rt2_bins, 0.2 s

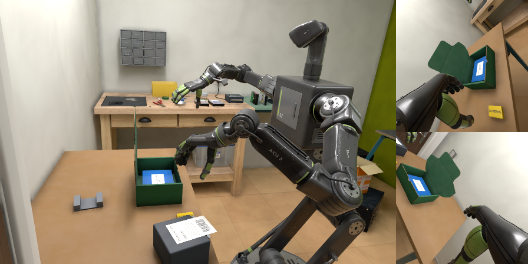R 459 -281 252, 34 -7 -94, 86 44 28, 96, tips 15 -20 118, 21 113 120, 4 114 121, -12 115 117, -28 112 96. L 524 250 181, 33 1 -94, -57 80 -19, 66, tips 15 -6 124, 21 -87 126, 4 -87 125, -12 -88 122, -28 -90 109. Base. Camera 680 983 547, -21 -93 -32, -98 20 5

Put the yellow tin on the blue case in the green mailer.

0 129 126 127 128 128 128 1 128 128 128 128 128 128 128 128 128 128 128 128 128 128 128 129 126 128 128 128 128 79 128 128 128 128 128 128 128 128 128 128 128 128 128 128 128 127 128 128
